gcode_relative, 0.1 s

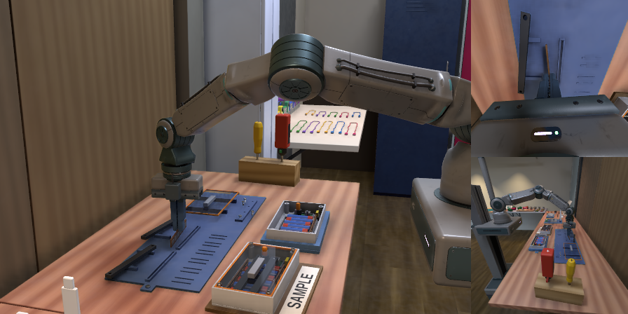R 695 -35 33, 0 -1 -100, -100 -5 0, 2. Base. Camera 326 1020 470, 21 -95 -24, -98 -21 0

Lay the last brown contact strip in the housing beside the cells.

G91 G1 X-9.2 Y-3.8 Z9.6 A0.0 B0.1 C-0.5 S0.0
